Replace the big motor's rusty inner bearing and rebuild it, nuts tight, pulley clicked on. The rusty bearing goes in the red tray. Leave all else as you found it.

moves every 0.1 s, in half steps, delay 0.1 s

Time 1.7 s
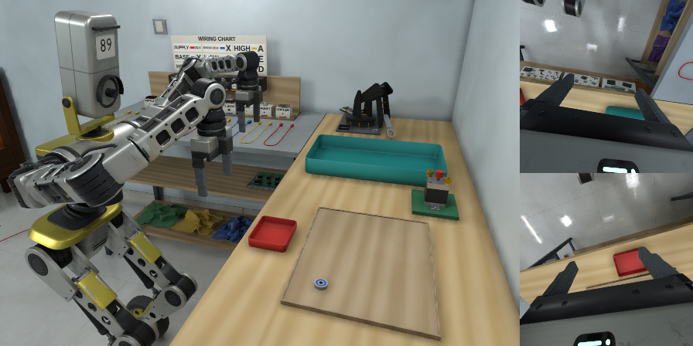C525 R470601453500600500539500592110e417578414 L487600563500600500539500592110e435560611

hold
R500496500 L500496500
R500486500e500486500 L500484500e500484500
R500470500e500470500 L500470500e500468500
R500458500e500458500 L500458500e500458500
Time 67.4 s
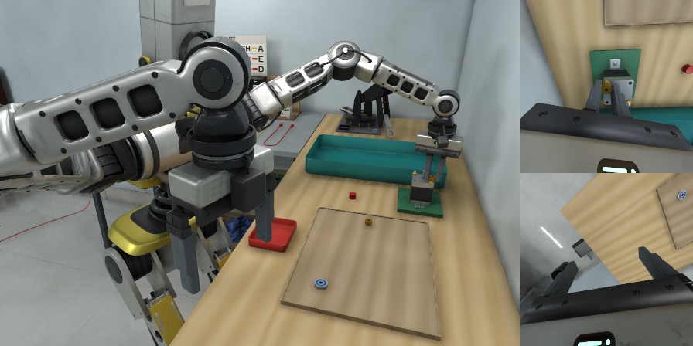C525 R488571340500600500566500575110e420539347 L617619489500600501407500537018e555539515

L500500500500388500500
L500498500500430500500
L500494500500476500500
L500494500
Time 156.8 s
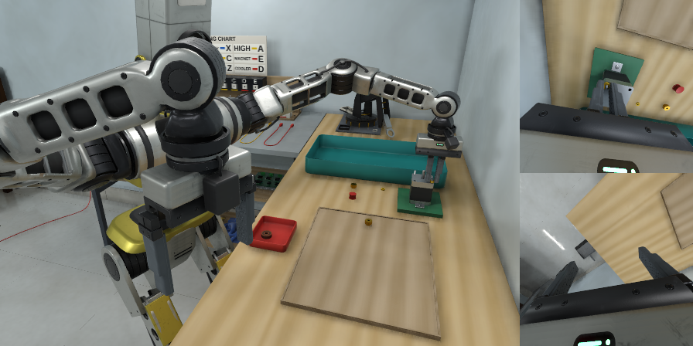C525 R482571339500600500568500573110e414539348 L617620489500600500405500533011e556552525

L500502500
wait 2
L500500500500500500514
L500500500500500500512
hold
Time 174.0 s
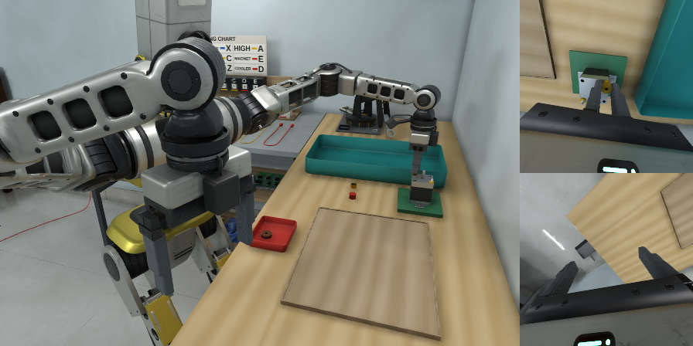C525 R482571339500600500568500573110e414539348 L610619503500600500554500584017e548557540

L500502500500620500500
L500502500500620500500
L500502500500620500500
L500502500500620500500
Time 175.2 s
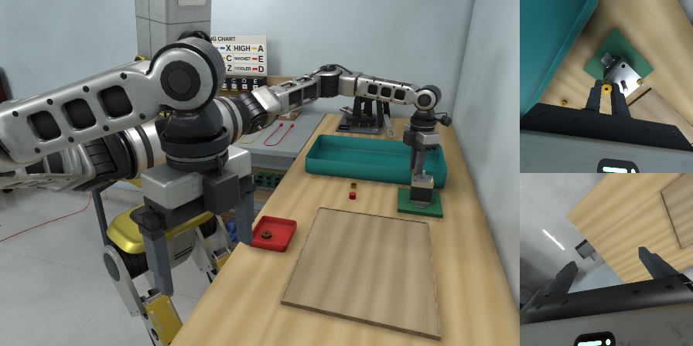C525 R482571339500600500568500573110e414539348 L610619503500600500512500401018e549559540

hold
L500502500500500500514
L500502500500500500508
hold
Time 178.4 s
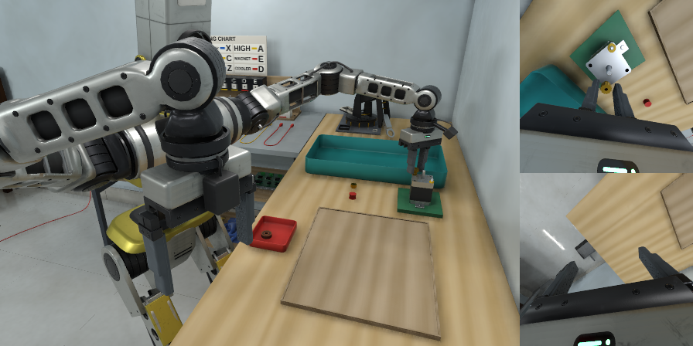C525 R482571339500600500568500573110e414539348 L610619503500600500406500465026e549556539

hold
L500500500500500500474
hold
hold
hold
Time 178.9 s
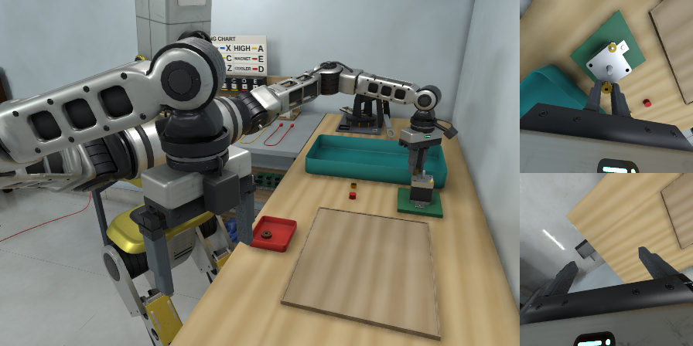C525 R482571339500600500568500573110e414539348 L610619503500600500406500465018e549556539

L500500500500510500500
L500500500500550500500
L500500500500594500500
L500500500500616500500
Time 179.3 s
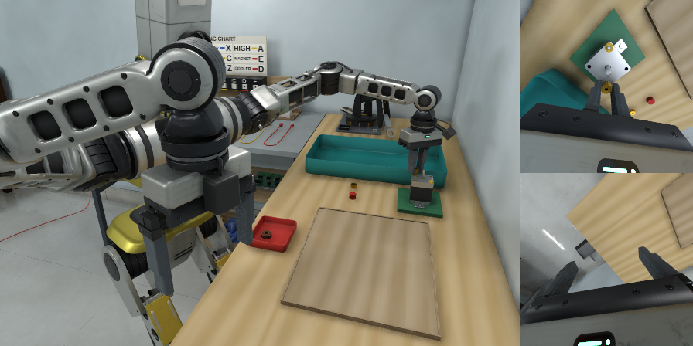C525 R482571339500600500568500573110e414539348 L610619503500600501402500480018e549556539

L500500500500620500500
L500500500500620500500
L500500500500620500500
L500500500500620500500
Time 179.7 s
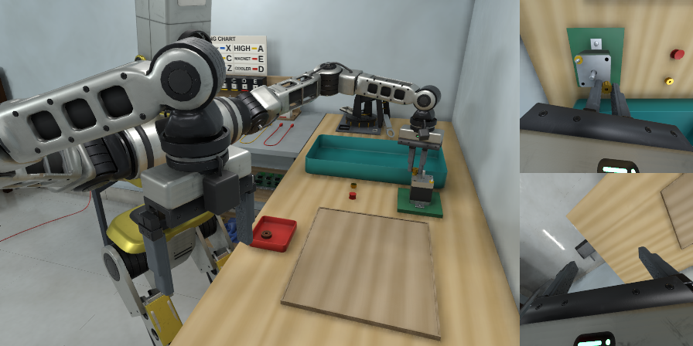C525 R482571339500600500568500573110e414539348 L610619503500600501422500563018e549557540

L500500500500620500500
L500500500500620500500
L500500500500620500500
L500500500500620500500
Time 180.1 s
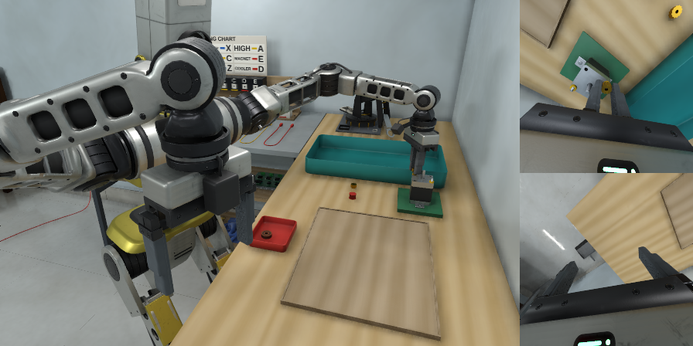C525 R482571339500600500568500573110e414539348 L610619503501600500512500599018e548558540

L500500500500620500500
L500500500500620500500e502508501
L500500500500620500500
L500500500500620500500
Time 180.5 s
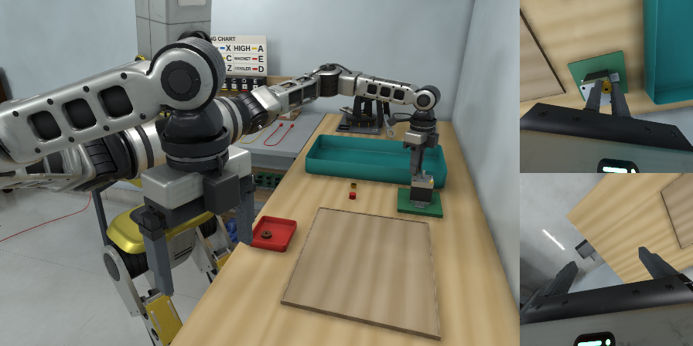C525 R482571339500600500568500573110e414539348 L610619503500600500579500562018e548558540

L500500500500620500500
L500500500500620500500
L500498500500620500500
L500498500500620500500
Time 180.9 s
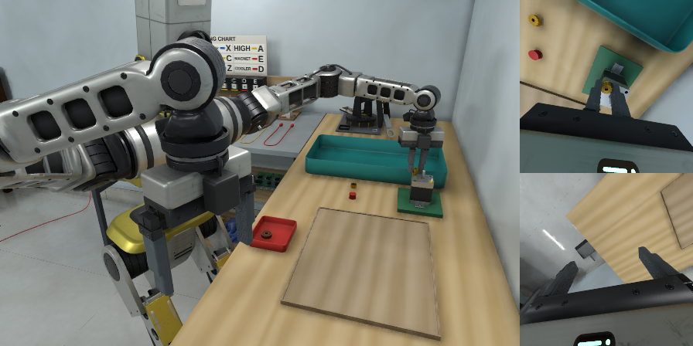C525 R482571339500600500568500573110e414539348 L610619503500600499597500477018e549559540

L500498500500620500500
L500498500500620500500
L500498500500612500500
L500498500500570500500
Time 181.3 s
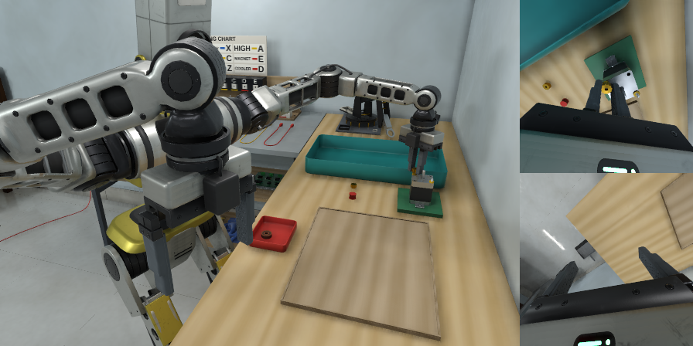C525 R482571339500600500568500573110e414539348 L610619503500600500542500409018e549559540

L500498500500526500500
hold
hold
hold
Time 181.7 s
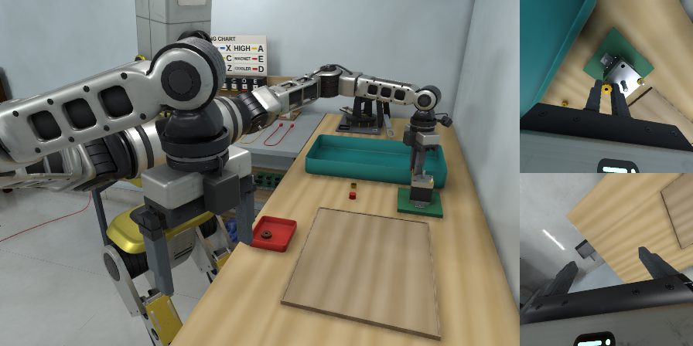C525 R482571339500600500568500573110e414539348 L610619503499600500512500401018e549559540

hold
hold
L500496500
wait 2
L498496499501500498515
L498496499501500498508
hold
L500500500
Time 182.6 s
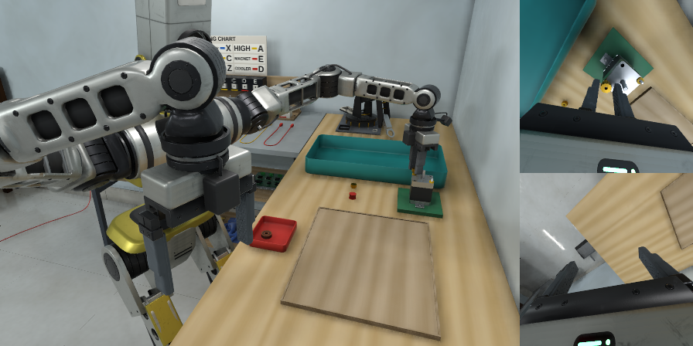C525 R482571339500600500568500573110e414539348 L610618503500600500512500401026e548559541

L500502500499472502500e503508499
L500502500499426502500
L499502502500392500500
L500500500500382500500
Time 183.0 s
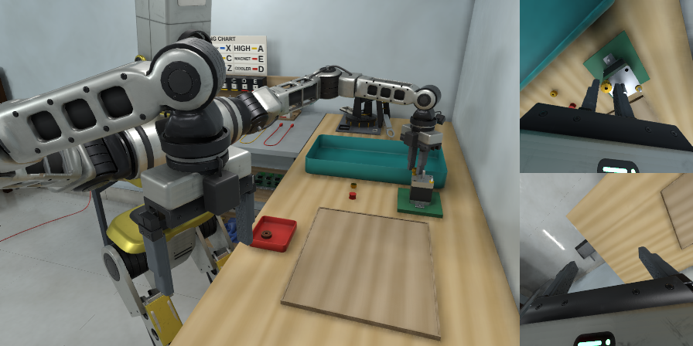C525 R482571339500600500568500573110e414539348 L610619503500600500547500412026e549560540

L500500500500380500500
L500500500500380500500
L500500500500380500500
L500500500500380500500
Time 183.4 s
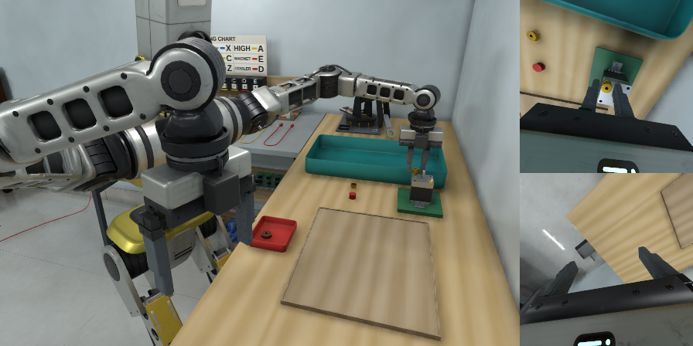C525 R482571339500600500568500573110e414539348 L610619503500600500598499481026e548559541

L500500500500380500500
L500500500499380502500
L500500500499380502500
L500500500500380500500e500500500
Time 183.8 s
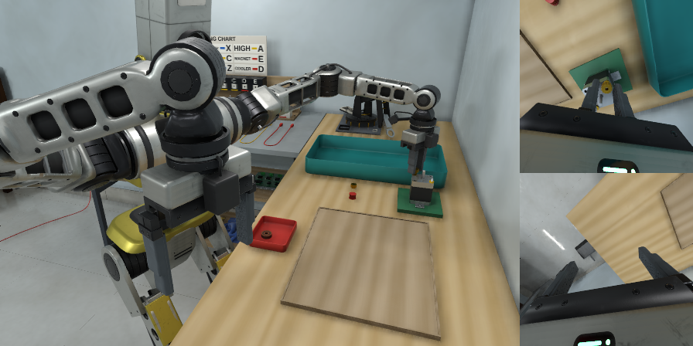C525 R482571339500600500568500573110e414539348 L610619503500600500576500565026e548558540

L500500500500380500500
L500500500500380500500
L500498500500380500500
L500500500500380500500
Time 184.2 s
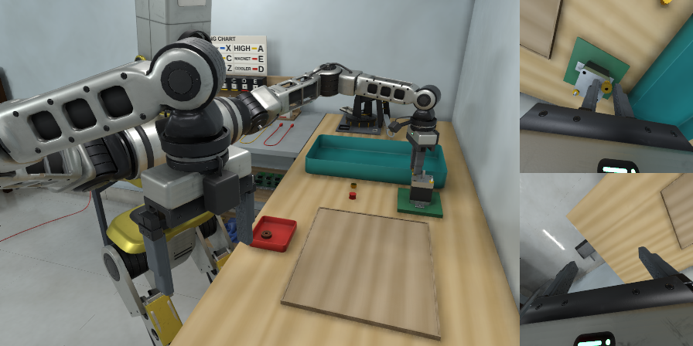C525 R482571339500600500568500573110e414539348 L610619503500600500496500600026e549557540

L500500500500380500500e500502500
L500500500500380500500
L500500500500380500500
L500500500500380500500
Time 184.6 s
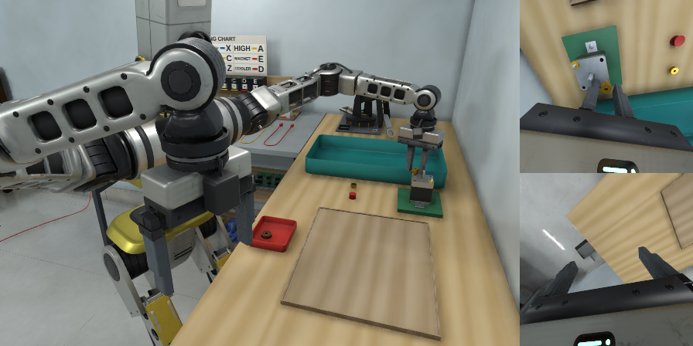C525 R482571339500600500568500573110e414539348 L610619503500600500419500559026e549557540

L500500500500380500500
L500500500500380500500
L500500500500408500500
L500500500500456500500
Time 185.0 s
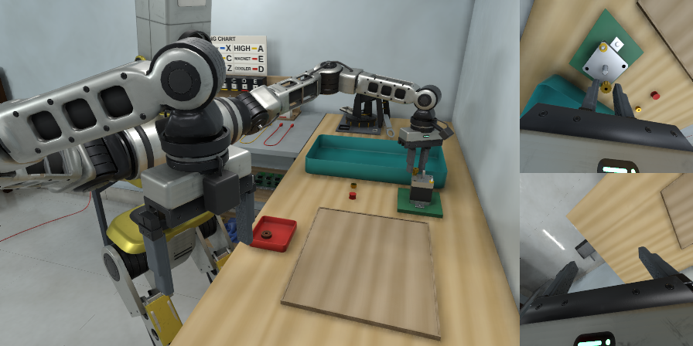C525 R482571339500600500568500573110e414539348 L610619503499600500405500470026e549555539

L500500500500488500500
L500500500
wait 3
L500502500
hold
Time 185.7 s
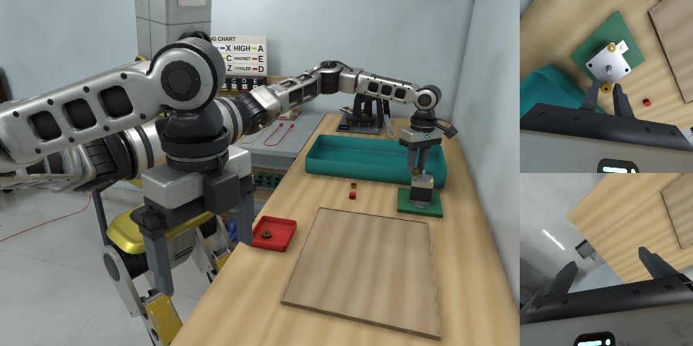C525 R482571339500600500568500573110e414539348 L610619503499600500406500465026e549555539

hold
hold
L500500500500500500474
hold
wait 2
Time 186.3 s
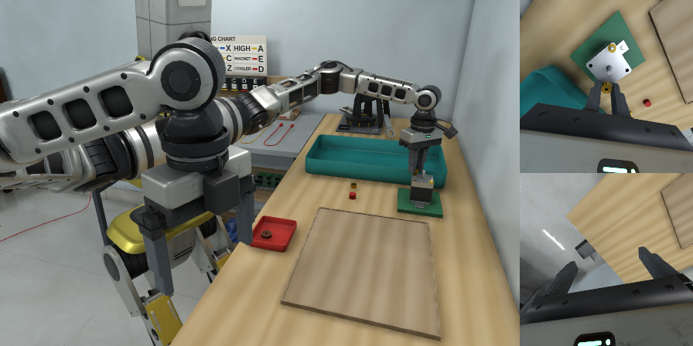C525 R482571339500600500568500573110e414539348 L610619503500600500406500465018e549555539

L500500500500526500500
L500500500500574500500
L500500500500608500500
L500500500500618500500
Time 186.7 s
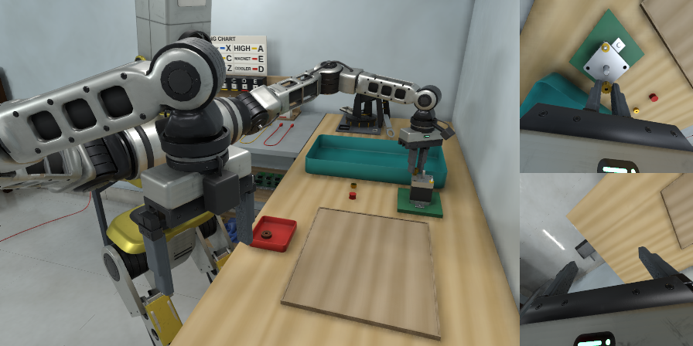C525 R482571339500600500568500573110e414539348 L610619503500600500401500490018e549556539

L500500500500620500500
L500500500500620500500
L500500500500620500500
L500500500500620500500
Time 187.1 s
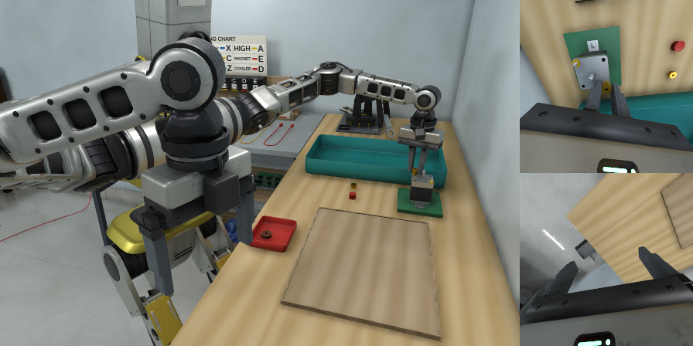C525 R482571339500600500568500573110e414539348 L610619503500600501430500571018e549556540

L500500500500620500500e500514504
L500500500500620500500
L500500500500620500500
L500500500500620500500
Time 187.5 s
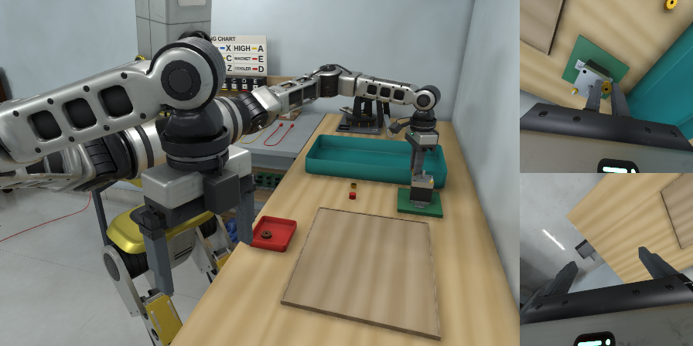C525 R482571339500600500568500573110e414539348 L610619503500600500512500599018e548559540

L500500500500620500500
L500500500500620500500
L501500498500620500500
L501500498500620500500
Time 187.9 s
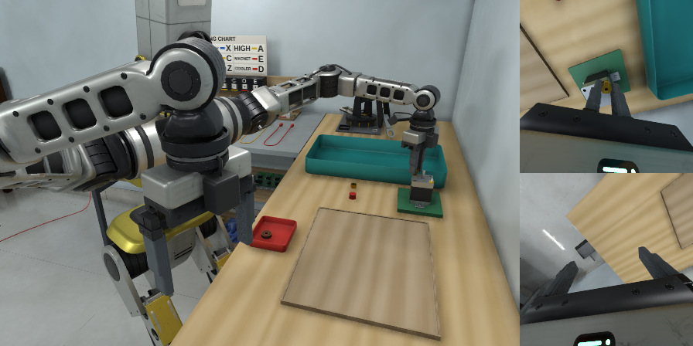C525 R482571339500600500568500573110e414539348 L610619503501600500585500553018e548559541

L501500498500620500500
L500500500500622500500
L498500499500622500500
L498500499500620500500
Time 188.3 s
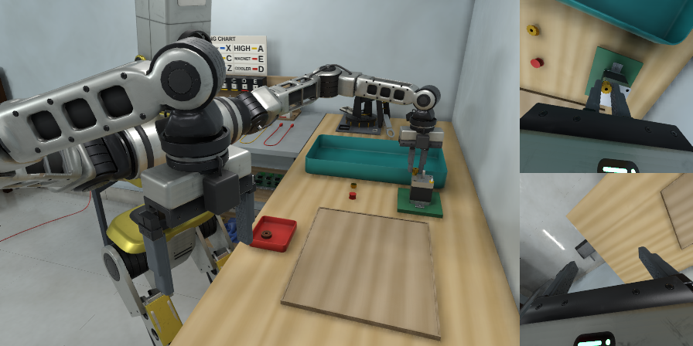C525 R482571339500600500568500573110e414539348 L610619503500600499594500466018e548559540

L498500499500620500500
L498500499500620500500
L498500499500592500500
L498500499500546500500
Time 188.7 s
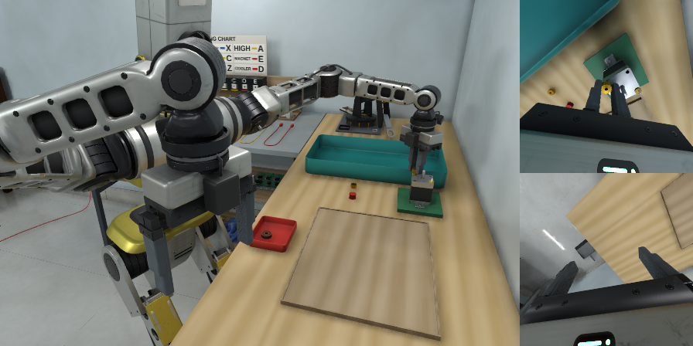C525 R482571339500600500568500573110e414539348 L610619503500600500523500403018e549559540

hold
hold
L498500499500498500515
L498500499500498500508
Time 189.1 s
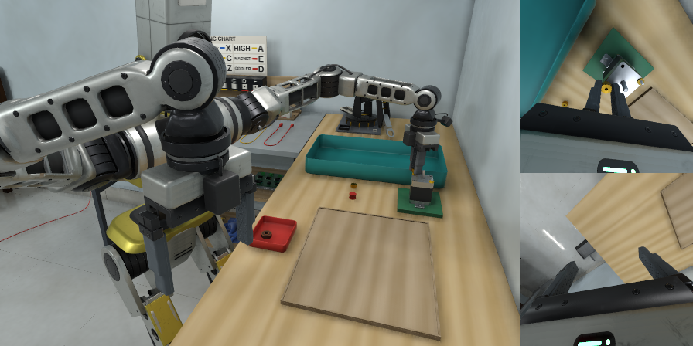C525 R482571339500600500568500573110e414539348 L610619503500600500512500401018e549559540

hold
hold
L500500500500492500500e499506502
L500500500500450500500e502508501
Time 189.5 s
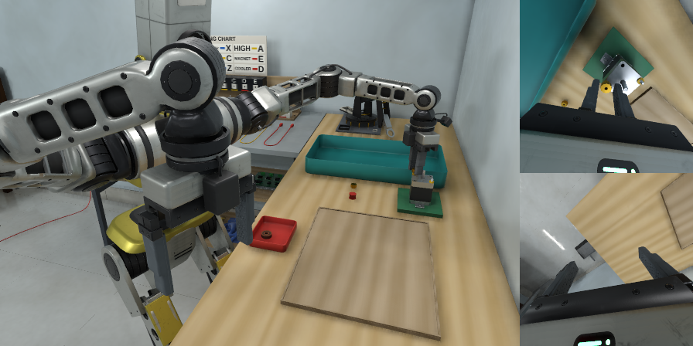C525 R482571339500600500568500573110e414539348 L610619503500600500513500401026e549559540

L500500500500406500500
L501500503500384500500
L500500500500380500500
L500500500500380500500
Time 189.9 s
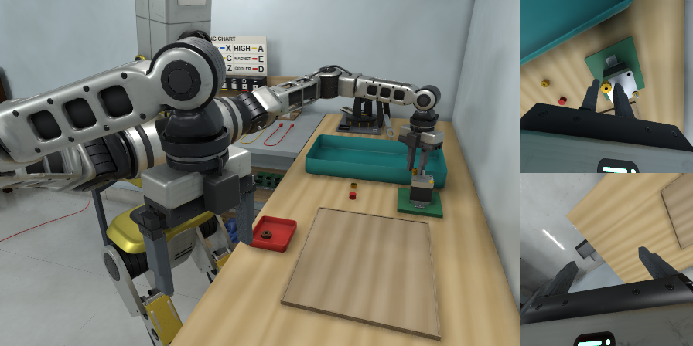C525 R482571339500600500568500573110e414539348 L610619503500600499565500424026e549559541

L500500500500380500500
L500500500500380500500
L500500500499380502500
L500500500499380502500
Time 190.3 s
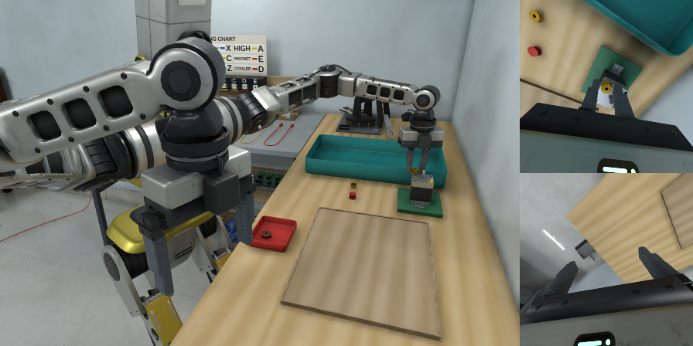C525 R482571339500600500568500573110e414539348 L610619503501600500600499504026e548559541

L500500500500380500500
L500500500500380500500e500500500
L500498500500380500500
L500500500500380500500
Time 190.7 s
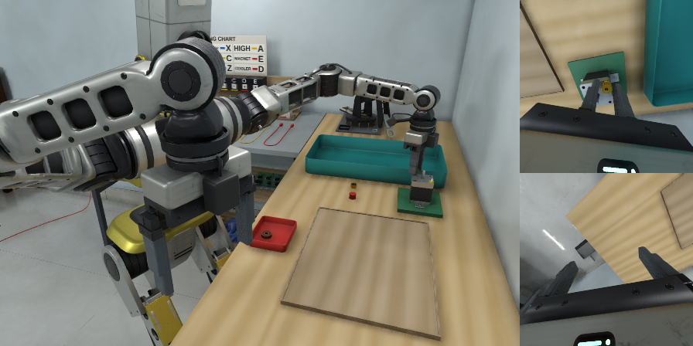C525 R482571339500600500568500573110e414539348 L610619503500600500559500581026e548558540

L500500500500380500500
L500500500500380500500e503504499
L500500500500380500500
L499502502499380502500
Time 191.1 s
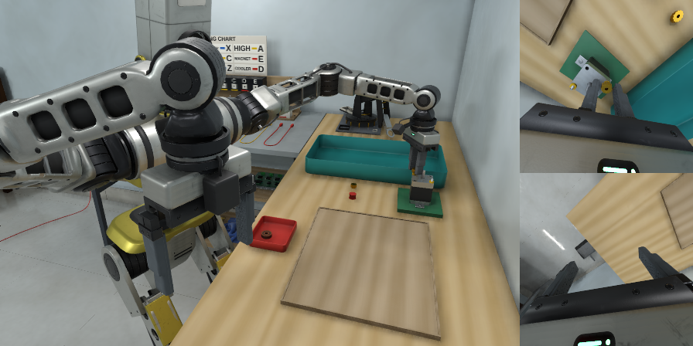C525 R482571339500600500568500573110e414539348 L610619503501600500474500597026e549558540

L500500500500380500500
L500500500500380500500
L500500500500380500500
L500498500500380500500
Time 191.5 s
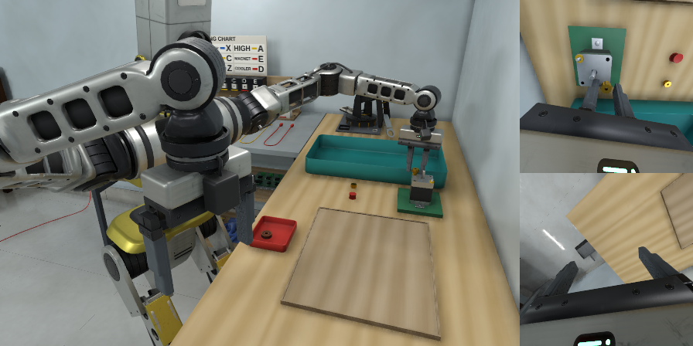C525 R482571339500600500568500573110e414539348 L610619503500600500408500539026e549557540

L500500500500388500500
L501500498500430500500
hold
L500500500
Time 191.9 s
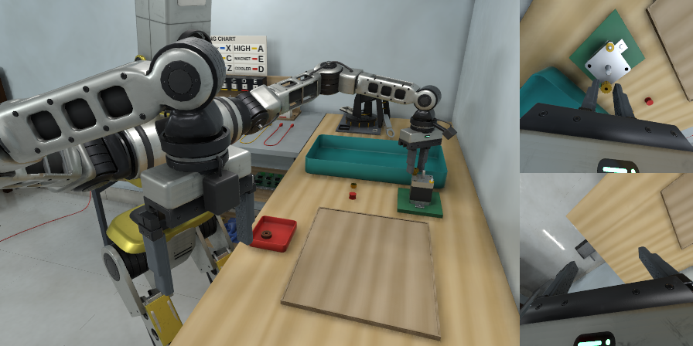C525 R482571339500600500568500573110e414539348 L610619503499600500406499467026e549556539

hold
L500500500500500500474
hold
hold
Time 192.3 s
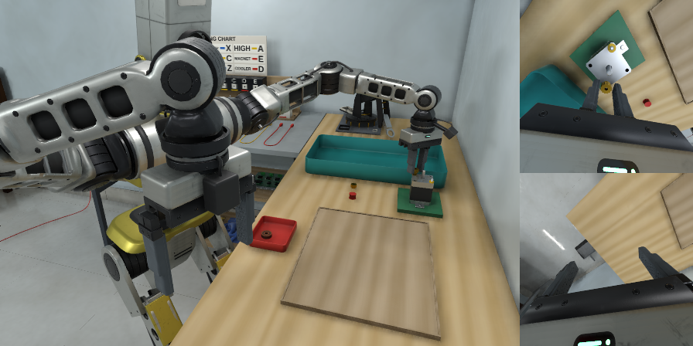C525 R482571339500600500568500573110e414539348 L610619503499600500406500465018e549556539

hold
L500500500500508500500
L500500500500550500500
L500500500500594500500
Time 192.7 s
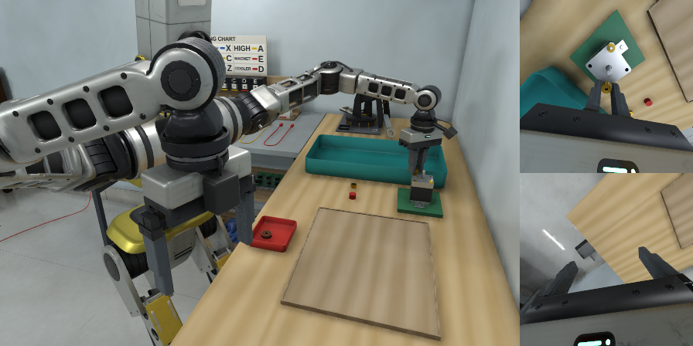C525 R482571339500600500568500573110e414539348 L610619503499600500402500480018e549556539

L500500500500616500500
L500500500500620500500
L500500500498620499500
L500500500498620499500
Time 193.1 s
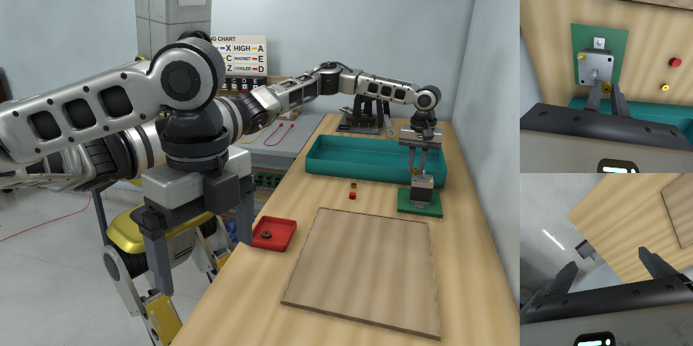C525 R482571339500600500568500573110e414539348 L610619503500600501416500554018e549556539

L500500500500620500500
L500500500500620500500
L500500500500620500500
L500500500500620500500e501512503
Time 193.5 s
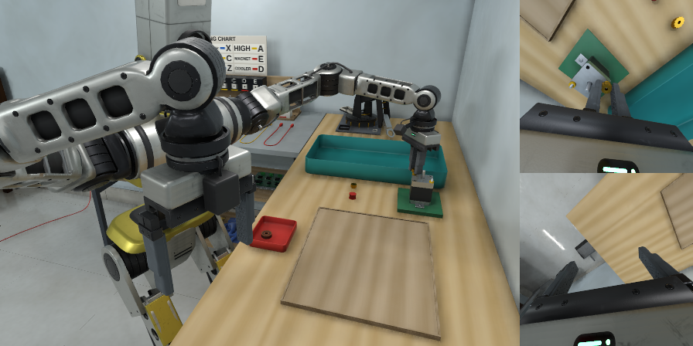C525 R482571339500600500568500573110e414539348 L610619503500600500490500599018e549557540

L500500500500620500500
L500500500500620500500
L500500500500620500500
L500500500500620500500
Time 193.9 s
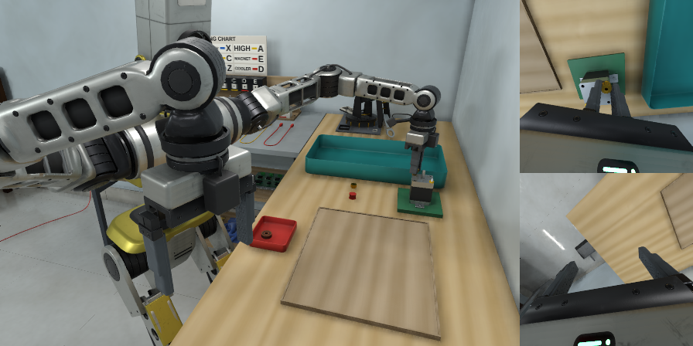C525 R482571339500600500568500573110e414539348 L610619503500600500571500570018e549559540

L500500500500620500500
L500500500500620500500
L500498500500620500500
L500498500500620500500
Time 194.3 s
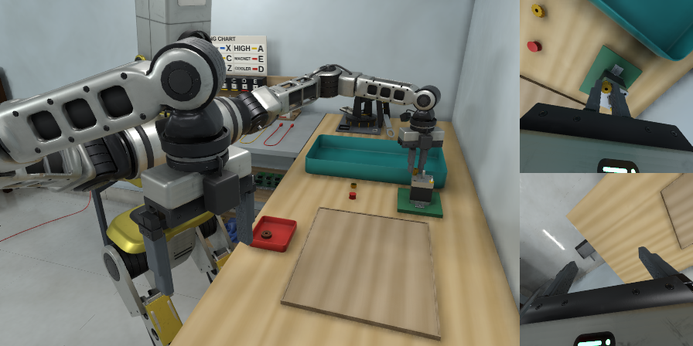C525 R482571339500600500568500573110e414539348 L610619503500600500597500477018e549559540

L498498499500620500500
L498498499500620500500
L498498499500622500500
L498498499500614500500
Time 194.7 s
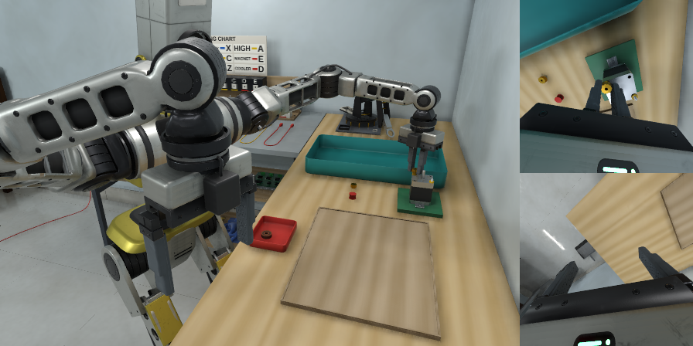C525 R482571339500600500568500573110e414539348 L610619503500600500553500415018e548559540

L500498500500572500500
L500498500500528500500
hold
hold
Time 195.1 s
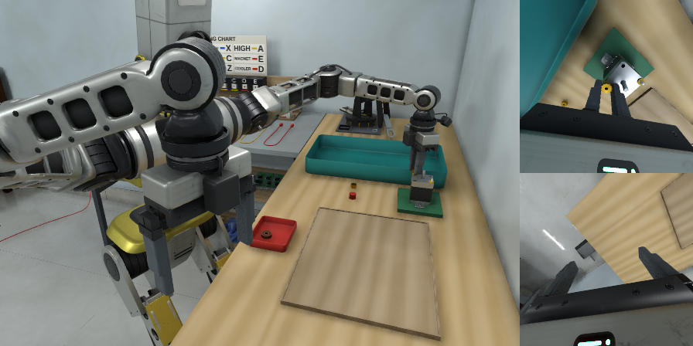C525 R482571339500600500568500573110e414539348 L610619503500600500513500401018e549559540

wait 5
L501496498500500500514
L501496498500500500508
hold
hold
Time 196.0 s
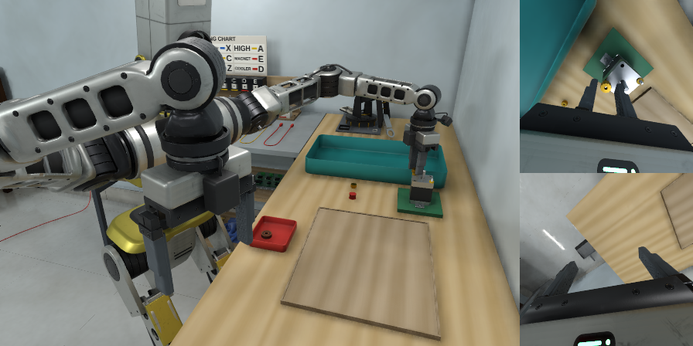C525 R482571339500600500568500573110e414539348 L610618503500600500513500401026e549558540

L499496502500488500500
L499484502500466500500e499502502
L494470504500442500500e494506509
L486458509500422500500e489510517
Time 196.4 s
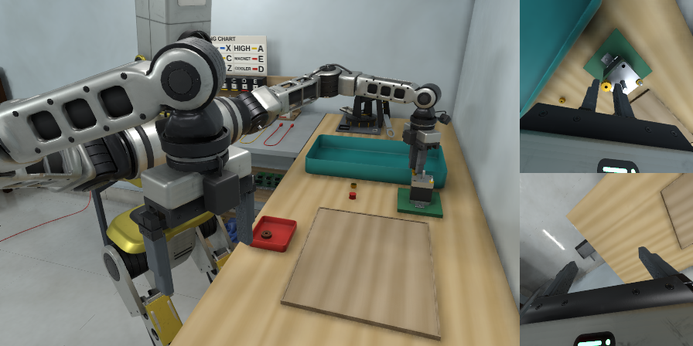C525 R482571339500600500568500573110e414539348 L610617503500600500524500403026e548559540

L467466519500410500500e480536533
L442484533500406500500
L425508543499406502500
L419526545499408502500e451622536
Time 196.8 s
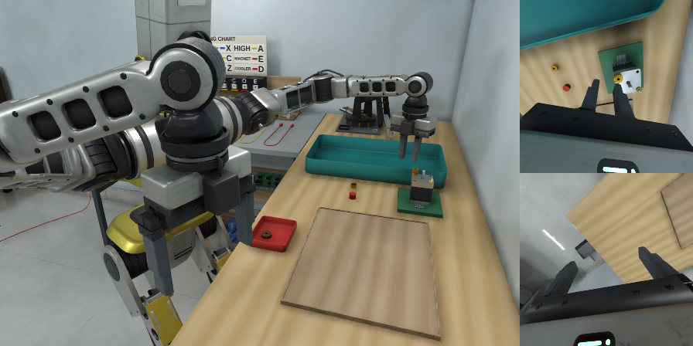C525 R482571339500600500568500573110e414539348 L603610507501600500577499436026e544568547

L420540543501408503500e441594535
L421546546501406503500e430556541
L426550546501406503500e422536544
L432556542501406503500e422530538
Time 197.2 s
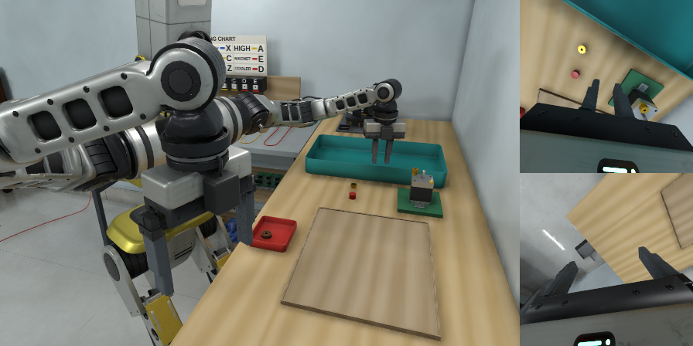C525 R482571339500600500568500573110e414539348 L586617516501600499600499501026e531589556

L444556533501406503500e435532523
L458552524502408501500e447532513
L473544515500420500500
L486532507499438502500
